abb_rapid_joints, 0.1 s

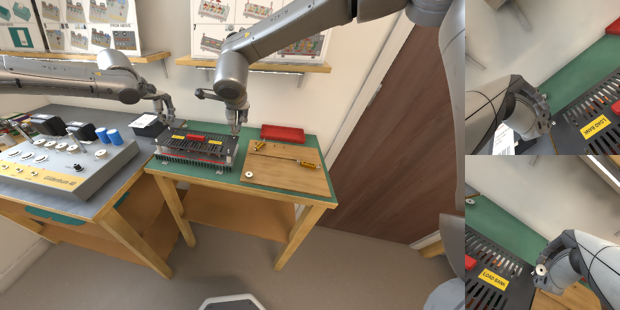R joints 129 41 -118 95 -87 62 -85, 628 -55 116, 0 0 -100, 94 -34 0, 18, tips 16 35 134, 25 69 135, 7 69 135, -11 47 60. L joints 109 66 -106 105 85 -42 46, 725 210 117, 0 0 -100, -94 35 0, 17, tips 16 -35 134, 26 -68 136, 7 -68 135, -11 -46 60. Torso joints 563. Base. Head -5 41. Camera 140 -5 420, 75 -6 -65, -8 -100 0
T_ROB_R: MoveAbsJ [129.3,41.4,-117.6,95.5,-87.3,61.9,-84.5], vmax, fine, tool0;
T_ROB_R: g_MoveTo 18.1;
T_ROB_R: Set_thumb [16.0,34.9,133.9];
T_ROB_R: Set_index [25.4,69.5,134.8];
T_ROB_R: Set_middle [7.0,68.8,135.4];
T_ROB_R: Set_ring [-10.7,46.9,60.2];
T_ROB_L: MoveAbsJ [109.2,66.2,-106.0,104.8,84.7,-42.1,46.5], vmax, fine, tool0;
T_ROB_L: g_MoveTo 17.2;
T_ROB_L: Set_thumb [16.0,-34.6,133.9];
T_ROB_L: Set_index [25.6,-68.2,135.8];
T_ROB_L: Set_middle [6.6,-67.9,135.0];
T_ROB_L: Set_ring [-11.1,-46.4,60.0];
Set_torso [563.0];
Set_base [0.0,0.0,0.0];
Set_head [-4.7,40.6];

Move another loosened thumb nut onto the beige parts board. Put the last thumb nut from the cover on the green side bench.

T_ROB_R: MoveAbsJ [131.9,45.9,-118.1,102.5,-88.3,62.1,-83.0], vmax, fine, tool0;
T_ROB_R: g_MoveTo 2.8;
T_ROB_R: Set_thumb [16.1,46.1,130.6];
T_ROB_R: Set_index [24.6,65.2,133.7];
T_ROB_R: Set_middle [6.8,61.7,132.9];
T_ROB_R: Set_ring [-10.6,46.3,60.3];
T_ROB_L: MoveAbsJ [106.6,60.6,-102.8,92.8,94.4,-41.9,31.5], vmax, fine, tool0;
T_ROB_L: g_MoveTo 2.8;
T_ROB_L: Set_thumb [16.0,-52.7,127.9];
T_ROB_L: Set_index [23.8,-57.9,132.5];
T_ROB_L: Set_middle [6.4,-60.5,132.1];
T_ROB_L: Set_ring [-11.0,-46.3,60.3];
Set_base [0.0,0.1,0.0];
